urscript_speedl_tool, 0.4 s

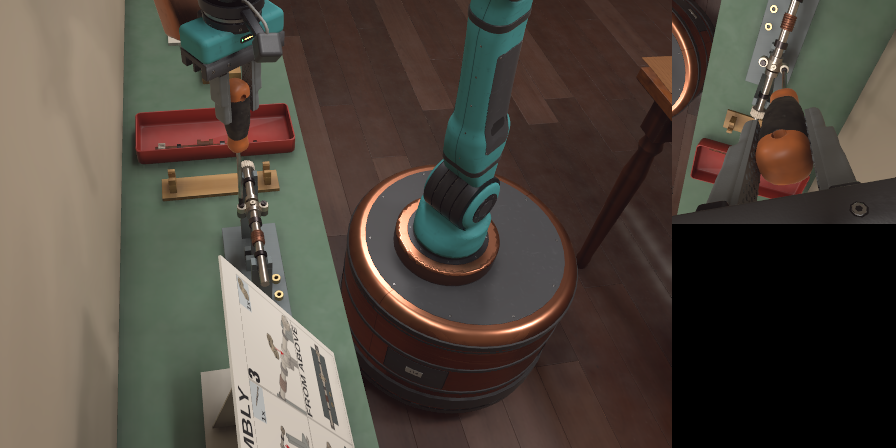R -81 507 626, 1 100 0, -72 0 -70, 31. Camera 1684, 6 75 66, 100 -8 0

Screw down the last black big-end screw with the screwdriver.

speedl(in_tool([0.001, 0.000, -0.015, 0.01, 0.00, -0.44]), a=5)
rq_move(255)
